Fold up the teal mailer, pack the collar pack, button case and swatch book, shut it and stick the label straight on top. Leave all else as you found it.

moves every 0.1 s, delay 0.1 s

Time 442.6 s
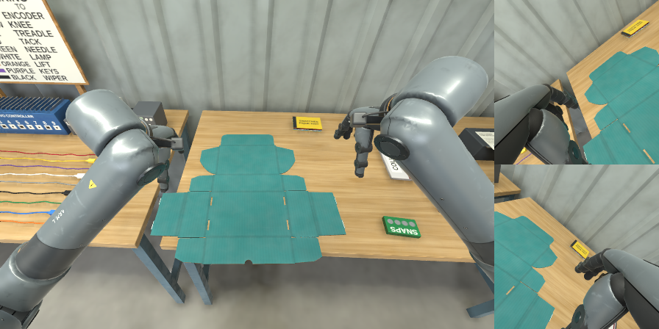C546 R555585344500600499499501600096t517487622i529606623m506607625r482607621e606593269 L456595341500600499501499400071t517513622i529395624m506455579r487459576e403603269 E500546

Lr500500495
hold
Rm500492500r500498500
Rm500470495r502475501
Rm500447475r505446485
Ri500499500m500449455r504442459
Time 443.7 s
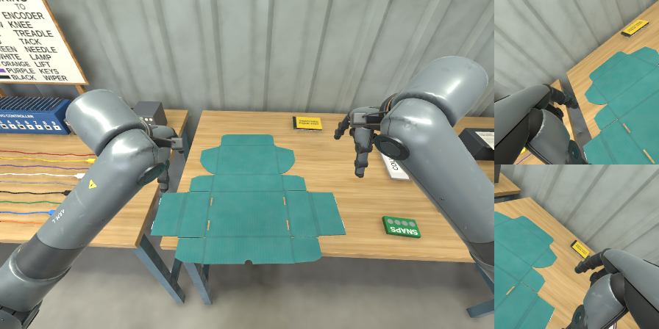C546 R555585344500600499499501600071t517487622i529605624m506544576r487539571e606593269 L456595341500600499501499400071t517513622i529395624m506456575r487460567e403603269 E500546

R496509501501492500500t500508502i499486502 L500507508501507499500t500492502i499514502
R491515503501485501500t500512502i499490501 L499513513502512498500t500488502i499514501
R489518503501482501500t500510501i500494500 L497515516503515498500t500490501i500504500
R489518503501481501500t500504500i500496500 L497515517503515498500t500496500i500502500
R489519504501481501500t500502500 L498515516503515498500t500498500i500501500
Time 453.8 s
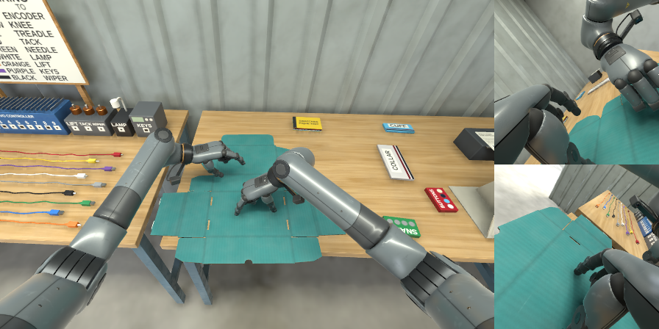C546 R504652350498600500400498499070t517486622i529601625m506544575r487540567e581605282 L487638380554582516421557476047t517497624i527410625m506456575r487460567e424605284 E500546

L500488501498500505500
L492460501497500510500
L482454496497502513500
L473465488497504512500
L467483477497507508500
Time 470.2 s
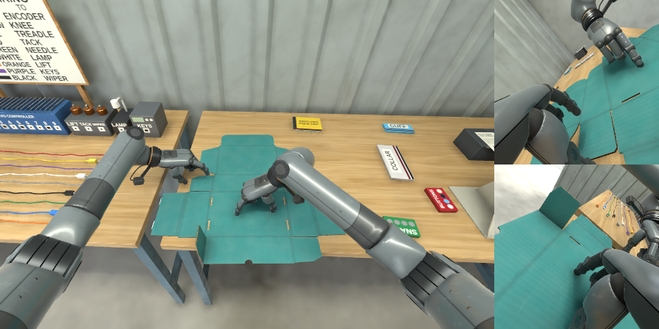C546 R505653350499600500400499499066t518490622i528600625m506544575r487540567e580605282 L455649381536593511411538474046t517496624i527410625m506456575r487460567e415598286 E500546

L509501501
L510501501t500500499
L510501501
hold
hold
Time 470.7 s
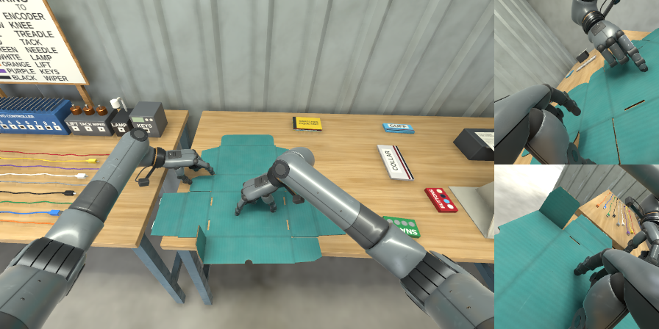C546 R505653350499600500400499499065t518490622i528600625m506544575r487540567e581605282 L460648381539592512412540474048t517497623i527410625m506456575r487460567e416600286 E500546

hold
Lt500498501
hold
Rt500502500 Lt500497501
L501502501
hold
Rt500502501
Lt500496500
Rt500502501
hold
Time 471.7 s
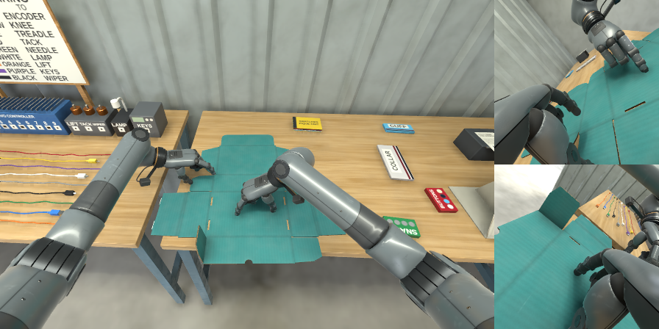C546 R505653350499600500400499499065t517490622i528600625m506544575r487540567e581605282 L460648381538592512412540474048t516498623i527410625m506456575r487460567e416600286 E500546

hold
Lt501496500
hold
Lt501495501
hold
hold
Lt501494500
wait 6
Lt501494500
Lt501493501
hold
hold
hold
Lt502493500
hold
hold
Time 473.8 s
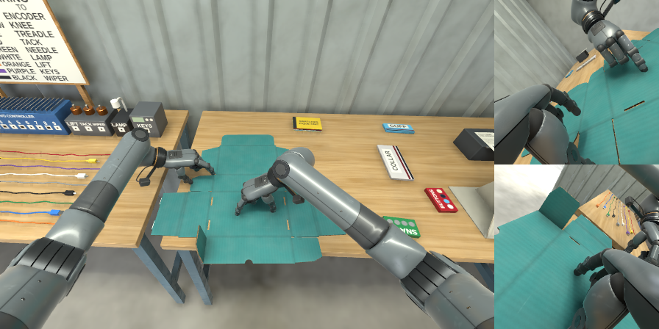C546 R505653350499600500400499499065t517490622i528600625m506544575r487540567e581605282 L460648381538592512412540474047t517496624i527410625m506456575r487460567e416600286 E500546

hold
hold
Lt502495500
hold
hold
hold
hold
Rt499502500
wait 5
L502498501501500496500
L501494501501500494500t502494500
L501493500501500496500t502493501
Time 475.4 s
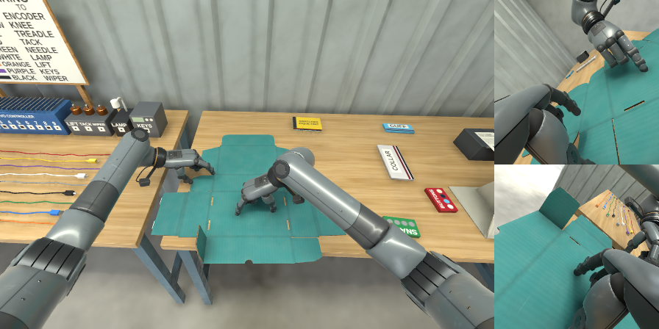C546 R505653350499600500400499499065t517490622i528599625m506544575r487540567e581605282 L460648381540591512413542474047t517497623i527410625m506456575r487460567e416600285 E500546

L502493501
L504493501
L504492501
L504493501
L504493501t502492500
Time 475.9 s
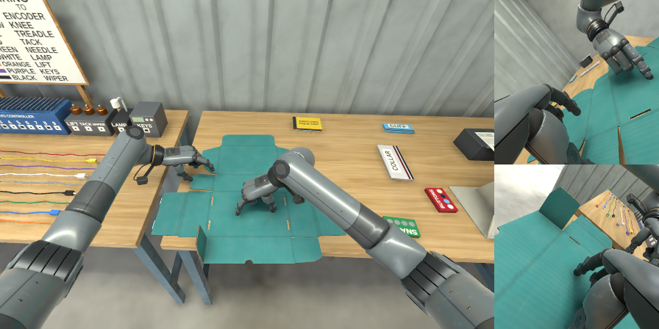C546 R505653350499600500400499499065t517491622i528599625m506544575r487540567e581605282 L461643381543590513414544475047t517497624i527410625m506456575r487460567e415600284 E500546

L505494501
L505494501
hold
Lt500503500
Lt499506500
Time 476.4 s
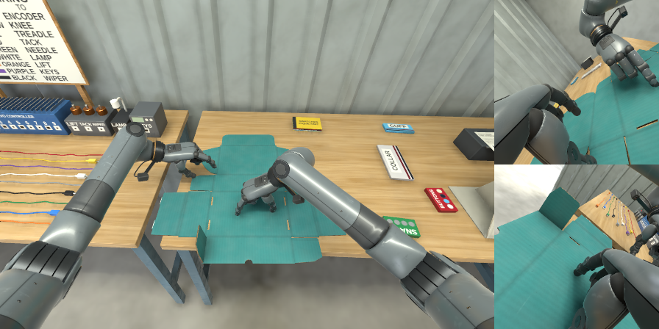C546 R504653350499600500400499499064t517491622i528599625m506544575r487540567e580605282 L462640381543589513414545475040t518490624i527410625m506456575r487460567e414600284 E500546

L499500501t499506500
Rt500501500 Lt499504500
L500501501
hold
R503507500
hold
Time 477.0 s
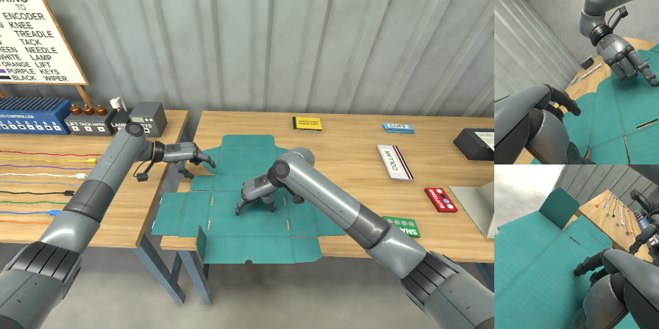C546 R504653350499600500400499499064t517491622i528599625m506544575r487540567e581605282 L462640381543589513414545475047t517497624i527410625m506456575r487460567e414600284 E500546

hold
hold
hold
hold
hold
hold
hold
L501501501
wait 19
Rt501501501
hold
hold
hold
R504507500
hold
Rt500501500
hold
hold
hold
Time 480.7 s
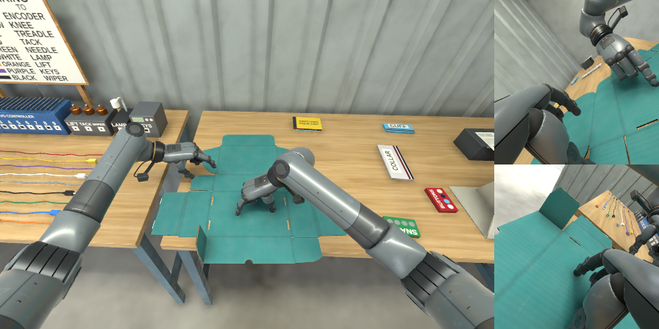C546 R505652350499600500400499499064t517491622i528599625m506544575r487540567e581605282 L462640381543589513414545475047t517497624i527410625m506456575r487460567e414600284 E500546

hold
Rt500502500
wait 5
L500500501
hold
hold
hold
L492507502498500506500
L485513503496500512500
L488515503496500513500
L497514502496500512500
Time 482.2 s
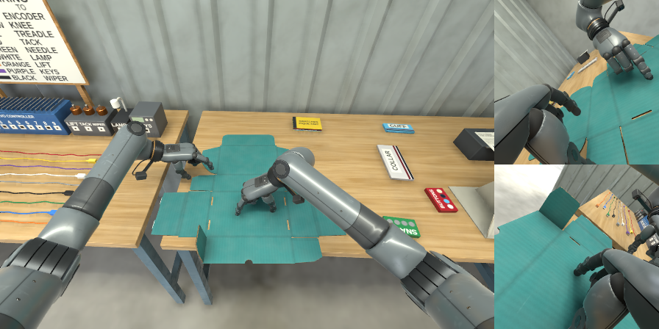C546 R505653350499600500400499499064t517491622i528599625m506544575r487540567e581605282 L458643381535593511411537474047t517497624i527410625m506456575r487460567e414598285 E500546

L501514502496500512500
L502514502497500511500
hold
L501503501500500502500
L500501501500500501500
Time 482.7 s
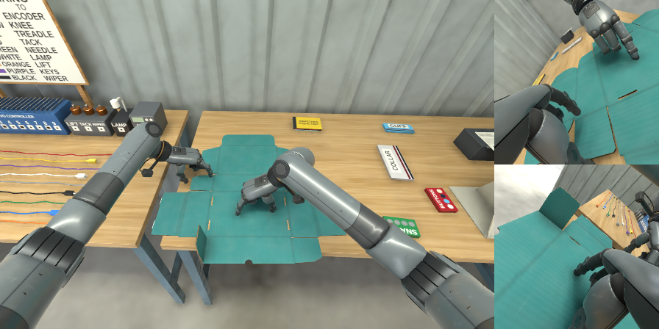C546 R505652350499600500400499499064t517491622i528599625m506544575r487540567e580605282 L457650381517598505406518472047t517497624i527410625m506456575r487460567e415596288 E500546

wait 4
Rt501502501
hold
hold
hold
Rt500501500
hold
hold
hold
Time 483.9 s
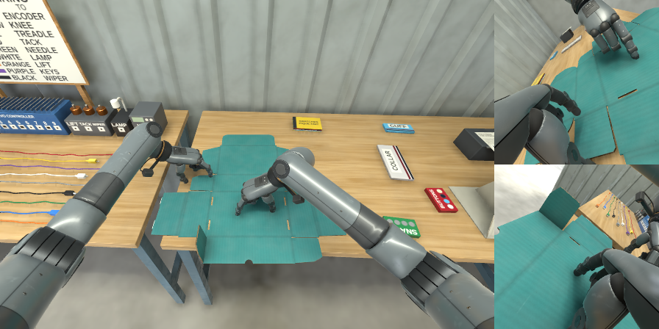C546 R505652350499600500400499499064t518491622i528599625m506544575r487540567e581605282 L457650381517598505405517472047t517497624i527410625m506456575r487460567e415596288 E500546

hold
hold
hold
hold
hold
hold
hold
hold
hold
hold
hold
hold
hold
hold
hold
Rt501501500
hold
hold
hold
hold
hold
hold
hold
hold
hold
hold
hold
hold
Rt500502501
hold
hold
Rt500501500
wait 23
L503504501499500504500
L506508501498500507500
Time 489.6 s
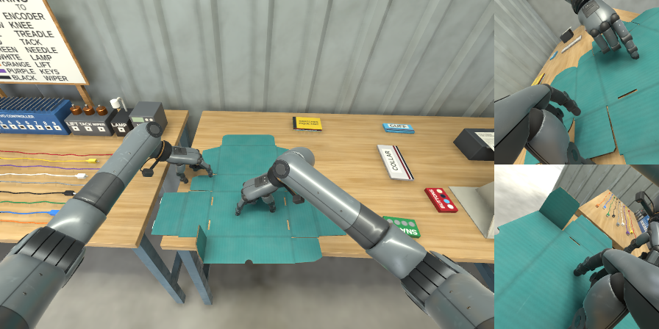C546 R505652350499600500400499499064t517491622i528599625m506544575r487540567e581605282 L457650381516599505405517472047t517497624i527410625m506456575r487460567e416596289 E500546

L509506501498500505500
L508502501499500500500
L503498500502500493500
L499495499504500486500
L496493499505500483500e493505492
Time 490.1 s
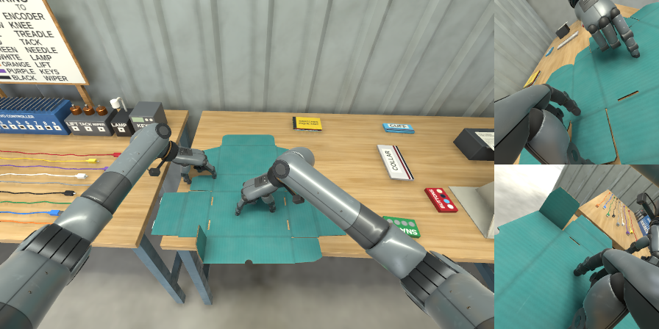C546 R504652350499600500400499499064t517491622i528599625m506544575r487540567e580605282 L460651381514599504405515472048t517498624i527410625m506456575r487460567e417597289 E500546

L495493500505500482500t500498500e494504493
L494493500505500482500
L494493499505500482500t500499500
L495493499505500482500
L496492499505500483500
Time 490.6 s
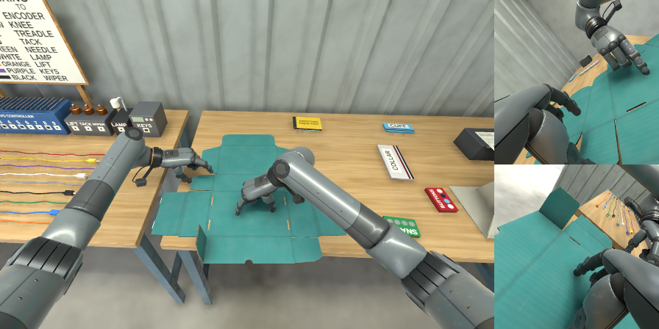C546 R505652350499600500400499499064t517491622i528599625m506544575r487540567e581605282 L458645381549586515417551476047t517496624i527410625m506456575r487460567e415600285 E500546

L498490499504500486500
L501489500502501491500
L506488501
L508488501
L506493500
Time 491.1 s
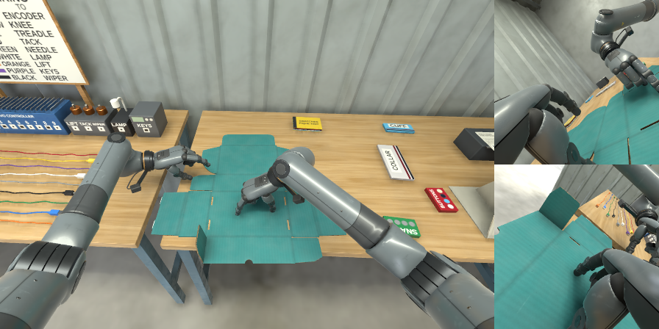C546 R505652350499600500400499499064t517491622i528599625m506544575r487540567e581605282 L459639380563575518428566479047t517496624i527410625m506456575r487460567e416600285 E500546

hold
hold
hold
hold
hold
hold
hold
hold
Rt501501500
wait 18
Rt500502501
hold
hold
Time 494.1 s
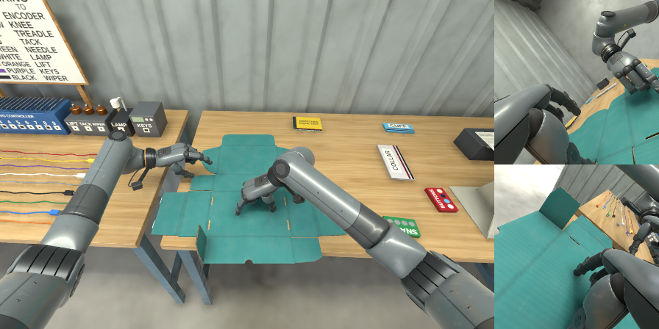C546 R505652350499600500400499499064t518491622i528599625m506544575r487540567e581605282 L460638380563575518428566479047t517496624i527410625m506456575r487460567e416601284 E500546

Rt500501500
hold
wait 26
L496504502498499506500
L492508503496499513500
L491510503496500515500
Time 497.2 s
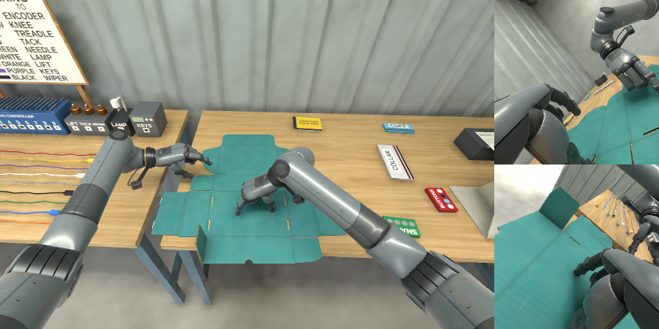C546 R505652350499600500400499499064t517491622i528599625m506544575r487540567e581605282 L458639381556581516422558477047t517496624i527410625m506456575r487460567e414600284 E500546

L493511502496500514500
L496516502496500512500
L500519502497500509500
L504515502499500505500
L505508501
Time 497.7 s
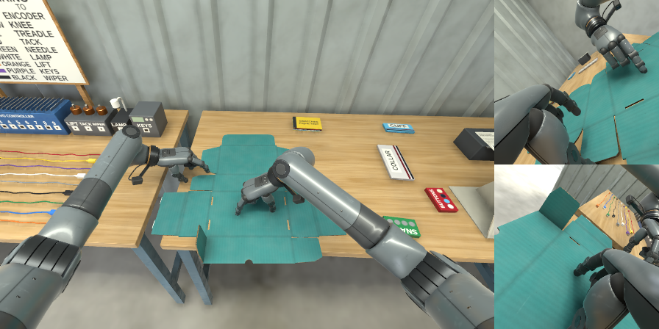C546 R505652350499600500400499499064t517491622i528599625m506544575r487540567e581605282 L456647381540591511413542474047t517496624i527410625m506456575r487460567e414598286 E500546

L507504501
L509502501
L511501501
L510500500
L506498500500500497500
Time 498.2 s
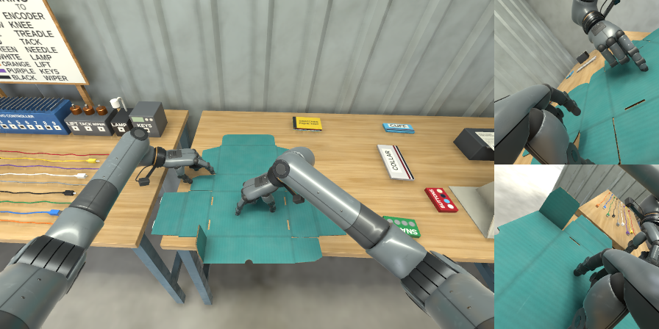C546 R505652350499600500400499499064t517491622i528599625m506544575r487540567e581605282 L460648381539591512412541475048t516497623i527410625m506456575r487460567e416599286 E500546

L501495500501500495500t501499500
Rt501501500 L501492501501500496500t502497500
L502490501
L503489501t502495501
L504490500t503494501
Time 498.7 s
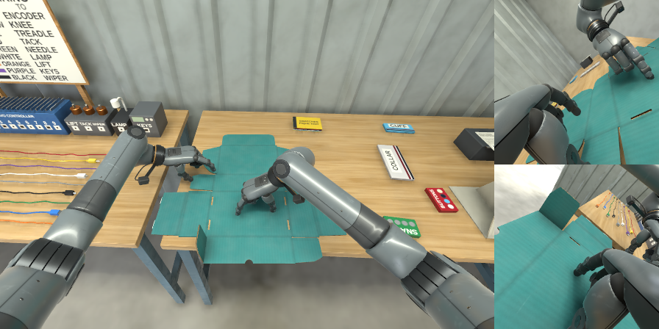C546 R505652350499600500400499499064t518491622i528599625m506544575r487540567e581605282 L461644381543589513414545475051t516500623i527410625m506456575r487460567e416600285 E500546

L505491500
L506491501t503493501
L507491501t503492501
L507491501t503491501e496498500
L506492501t500499500
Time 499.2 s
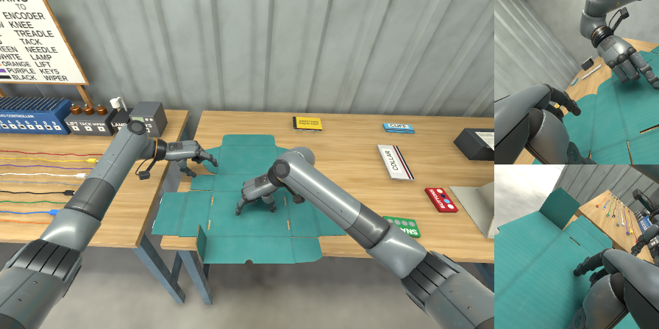C546 R505652350499600500400499499064t518491622i528599625m506544575r487540567e581605282 L464638381543589513414545475045t518494624i527410625m506456575r487460567e414599285 E500546

L504493501t499503499
L493498501499500504500
L481505502498500508500t499503500
R503507500t500501501 L479516502497500510500
L484526502497500510500
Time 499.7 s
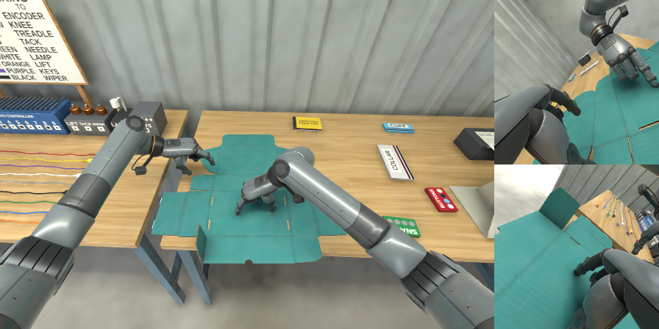C546 R505652350499600500400499499064t518491622i528599625m506544575r487540567e581605282 L460638381536592511411538474047t517497623i527410625m506456575r487460567e412597285 E500546

L493526502497500509500
Rt500501500 L500522502497500509500
Rt500501499 L502512502
L502504501
Rt500501500
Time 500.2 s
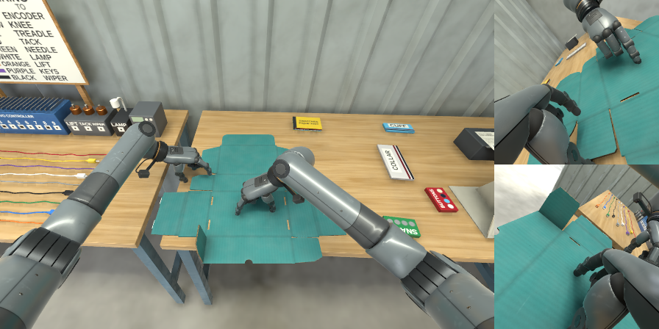C546 R504652350499600500400499499064t518491622i528599625m506544575r487540567e580605282 L457648381524597507407525473048t517497624i527410625m506456575r487460567e414596288 E500546

hold
hold
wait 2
L500502500
hold
hold
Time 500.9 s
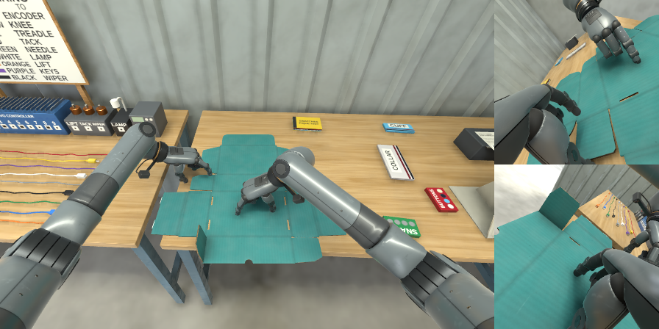C546 R504652350499600500400499499064t518491622i528598625m506544575r487540567e581605282 L457648381524597507407525473048t517497624i527410625m506456575r487460567e414596288 E500546

hold
hold
hold
hold
hold
hold
hold
hold
hold
hold
hold
hold
hold
Rt499501500
hold
hold
hold
hold
hold
hold
Rt500501500
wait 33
L504506502498500508500
L507511502496500514500
L511508502497500510500
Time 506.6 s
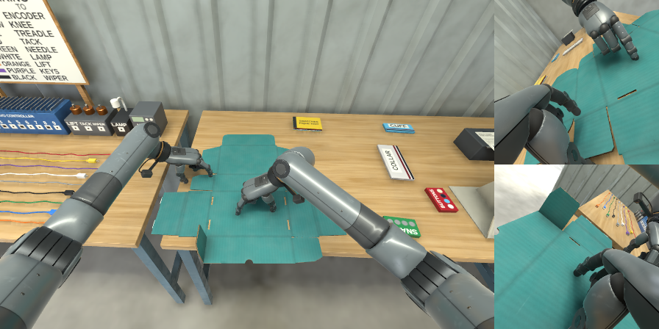C546 R505652350498600500400498499064t517491622i528598625m506544575r487540567e581605282 L458650381516599505405517473047t517497624i527410625m506456575r487460567e415596288 E500546

L513503502
L507499500502500493500
L500495500504500485500
L496494499505500483500t501496500
L496494499505500482500t501495500
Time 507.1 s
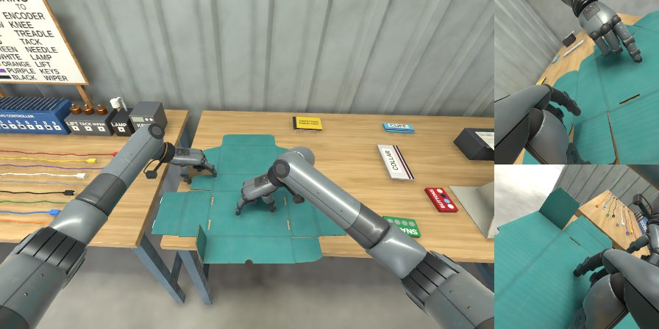C546 R505652350498600500400498499064t517491622i528598625m506544575r487540567e581605282 L460649381527596508408528473051t516500623i527410625m506456575r487460567e415597287 E500546

L495495499505500482500t501494500
L495495500505500482500
L495495499505500482500t502494501
L495494499505500482500
L496494499504500483500t502494501
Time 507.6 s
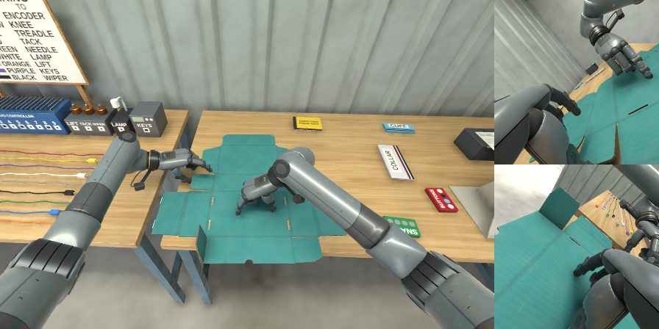C546 R505652350498600500400498499064t517491622i528598625m506544575r487540567e581605282 L458645380554583516421556477049t516498623i527410625m506456575r487460567e416600285 E500546

L497495500504500485500
L500497500503500490500
hold
hold
L502501501499501500500
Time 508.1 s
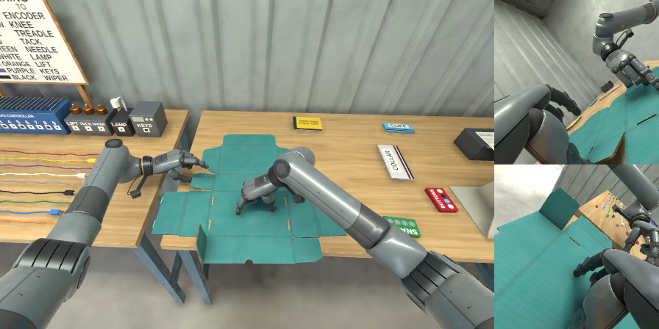C546 R505652350498600500400498499063t517491622i528598626m506544575r487540567e581605282 L457643380568570521432571480048t517497623i527410625m506456575r487460567e418600286 E500546

Lt502494500
hold
Lt502495501
hold
hold
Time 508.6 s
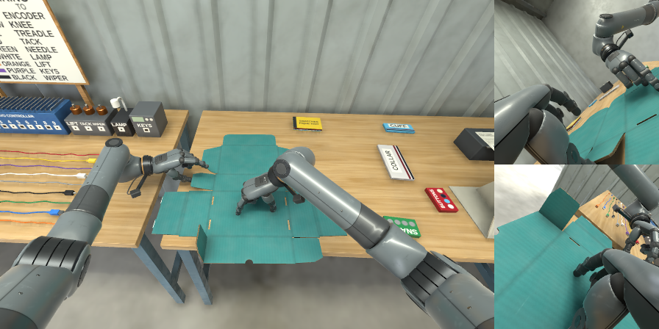C546 R505652350498600500400498499063t517491622i528598626m506544575r487540567e581605282 L457643380568571520432571481047t517496624i527410625m506456575r487460567e418599287 E500546

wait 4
Lt502495500
hold
hold
hold
Lt502496500
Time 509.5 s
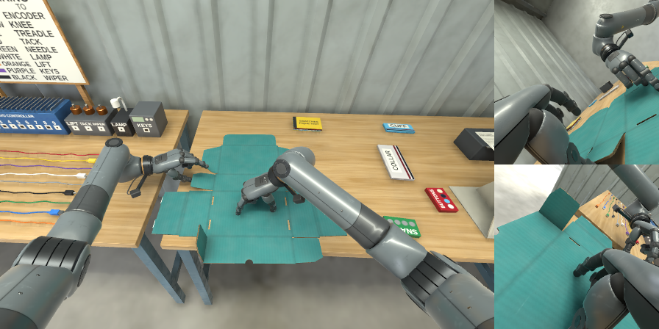C546 R505652350498600500400498499063t517491622i528598626m506544575r487540567e581605282 L457643380568571520432571481046t517496624i527410625m506456575r487460567e418599287 E500546

hold
hold
hold
hold
Lt502497501
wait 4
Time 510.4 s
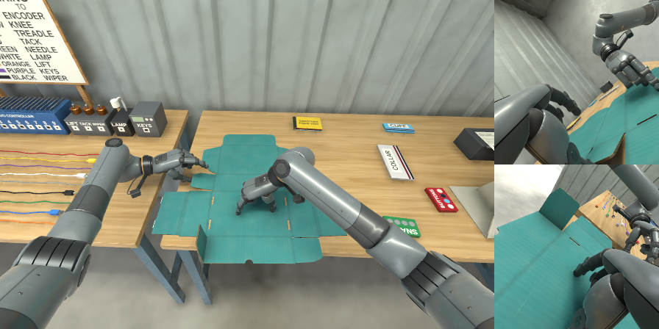C546 R505652350498600500400498499063t517491622i528598626m506544575r487540567e581605282 L457643380568571520432571481048t517497624i527410625m506456575r487460567e418599287 E500546

hold
hold
Lt502495500
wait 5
Lt502495500
hold
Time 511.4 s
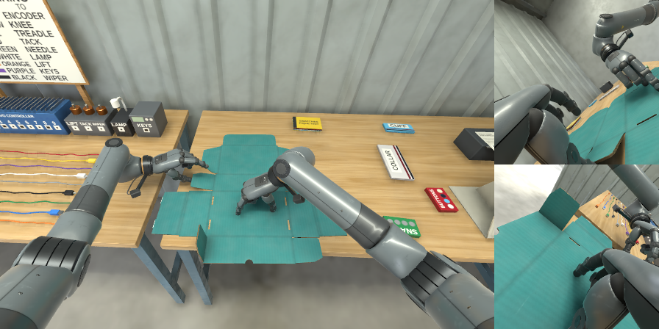C546 R505652350498600500400498499063t517491622i528598626m506544575r487540567e581605282 L457643380568571520432571481047t517496623i527410625m506456575r487460567e418599287 E500546

hold
hold
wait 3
Lt502496501
hold
hold
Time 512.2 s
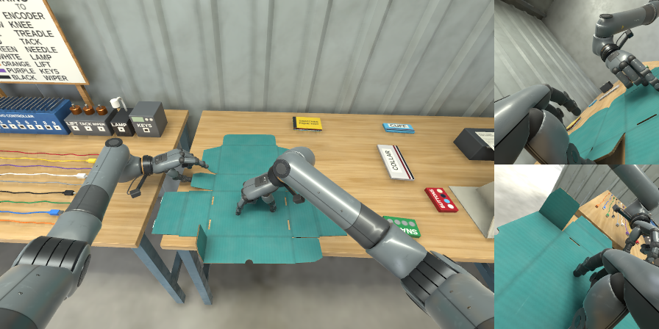C546 R505652350498600500400498499063t517491622i528598626m506544575r487540567e581605282 L457643380568571520432571481046t517496623i527410625m506456575r487460567e418599287 E500546

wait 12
Lt502495500
hold
hold
L504499501
L507495501500501498500
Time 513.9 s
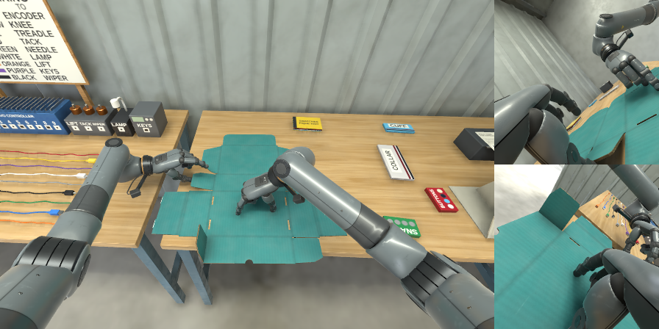C546 R505652350498600500400498499063t517491622i528598626m506544575r487540567e581605282 L457643380568571520432571481046t517495623i527410625m506456575r487460567e418599287 E500546

L509491501
Rt499500500 L511488501
L512488501499500501500
L513487501499500503500t501498500e494503493
Rt500501500 L510491501499500503500t500499500
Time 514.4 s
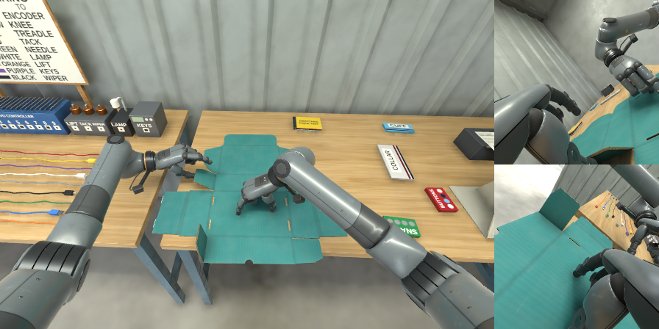C546 R505652350498600500400498499063t517491622i528597626m506544575r487540567e581605282 L461637380569570520433571481043t518493623i527410625m506456575r487460567e418601285 E500546

L504496501
Lt499500500
hold
Lt499501500
L500501501
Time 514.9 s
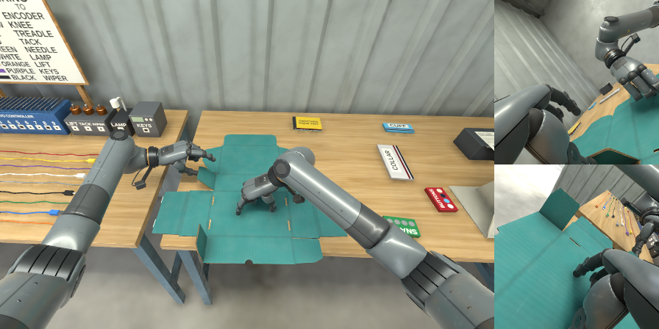C546 R504652350498600500400498499063t517491622i528597626m506544575r487540567e581605282 L464635380567572519431569481044t518494623i527410625m506456575r487460567e416601284 E500546

Lt499501500
hold
hold
hold
hold
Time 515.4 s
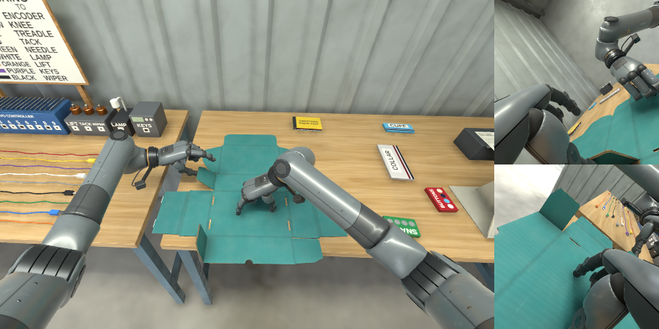C546 R505652350498600500400498499063t517491622i528597626m506544575r487540567e581605282 L464635380567572519431570481046t517496623i527410625m506456575r487460567e416601284 E500546

L501501501
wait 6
R503508500
hold
L502500501
L511497503498500506500
L523493504496501512500
L531493503497501511500
L535496501498500508500
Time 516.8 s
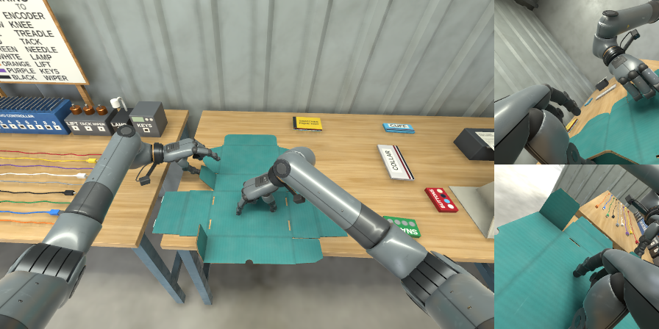C546 R505652350498600500400498499063t517491622i528597626m506544575r487540567e581605282 L469633381560578516425563479046t517496623i527410625m506456575r487460567e416601284 E500546

L535502500
L535507501
L531515501t501500500
L526522501500500499500
L517526501
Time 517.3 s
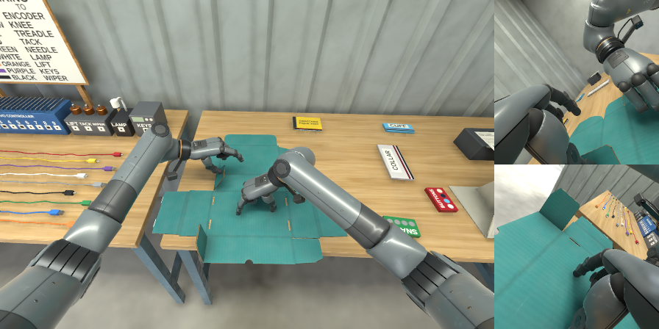C546 R505652350498600500400498499063t517491622i528597626m506544575r487540567e581605282 L486635381555582515420557478046t517496623i527410625m506456575r487460567e422602286 E500546

L509525501
L501498502499499504500
L495467501498500509500e481491502
L485454498497501512500e472484504
L474459495496503513500t500501500
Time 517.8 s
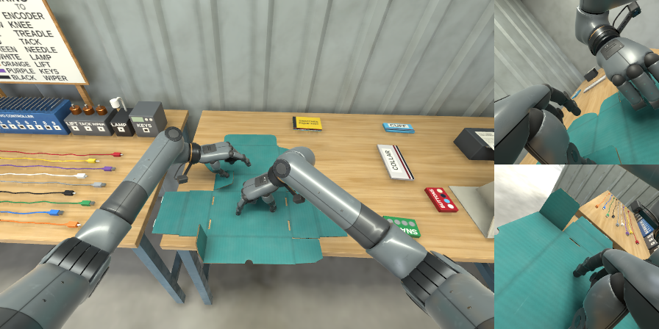C546 R505652350498600500400498499063t517491622i528597626m506544575r487540567e581605282 L490636381550586514417552478046t517496623i527410625m506456575r487460567e423602287 E500546

L465474487497507510500
L459488478499511506500
L455498473499513504500
L455501473499514504500
L455507473499510503500
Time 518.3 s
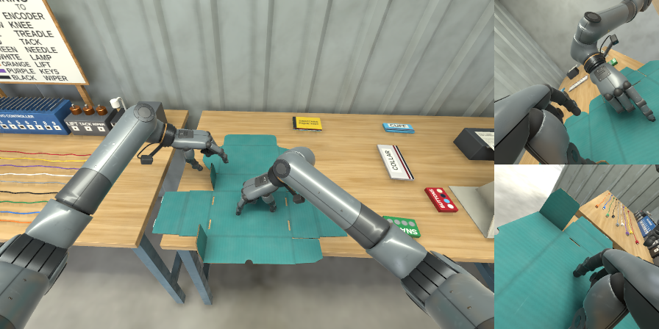C546 R505652350498600500400498499063t517491622i528597626m506544575r487540567e581605282 L470624371536593505408537489046t517496623i527410625m506456575r487460567e408595285 E500546

L456513474499505502500
L456518475499503502500
L457522476499502502500
L461526478499500502500
L466528481499500502500
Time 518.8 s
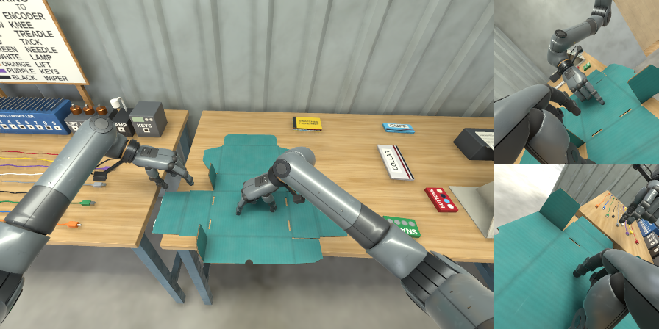C546 R505652350498600500400498499063t517491622i528597626m506544575r487540567e581605282 L447631357532595501405532498046t517496623i527410625m506456575r487460567e397596272 E500546

Rt500501500 L479531489499501503500
Rt501501500 L492533497499500504500
L499523500
L500509501500500501500
hold
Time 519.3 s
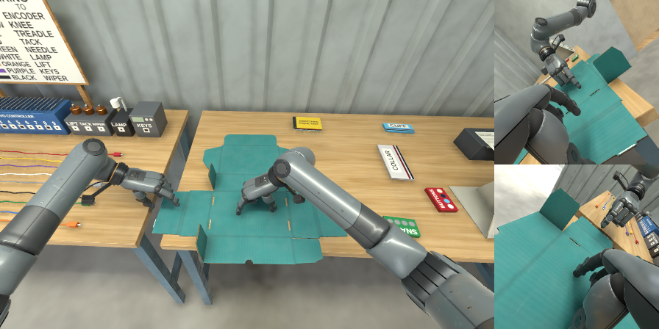C546 R505652350498600500400498499063t518491622i528597626m506544575r487540567e581605282 L436646351528596501404528497046t517496623i527410625m506456575r487460567e396598266 E500546

hold
hold
hold
hold
hold
hold
hold
hold
hold
hold
hold
hold
hold
Rt500501500
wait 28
L501511501500500499500
L502520501500500497500
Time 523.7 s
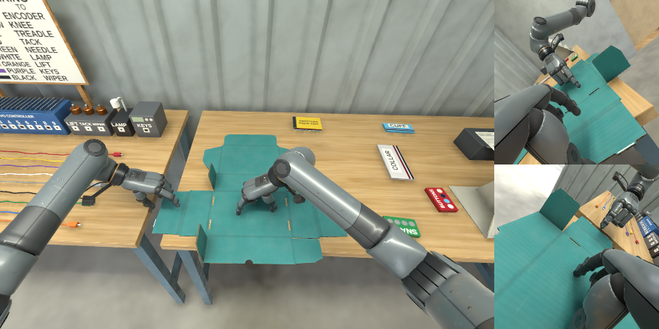C546 R505652350498600500400498499063t518491621i528597626m506544575r487540567e581605282 L437646351528596501404528498046t517496623i527410625m506456575r487460567e396598267 E500546

L503519501500500494500
L505510501500500491500
L502499501500500488500
L499491501500500484500
L497486501500500482500e502499505
